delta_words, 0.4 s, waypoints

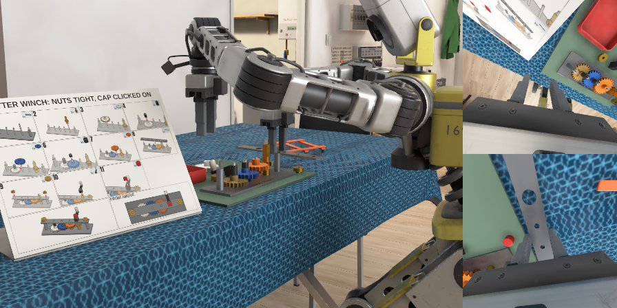R 136 313 1739, 0 100 0, 66 0 75, 36. L -56 187 1290, -1 100 0, 37 0 93, 41. Base. Camera 367, 0 19 98, 100 0 0

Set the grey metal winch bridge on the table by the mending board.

R right 1 down 38 away 3 ccw 4 close 35 L near 1
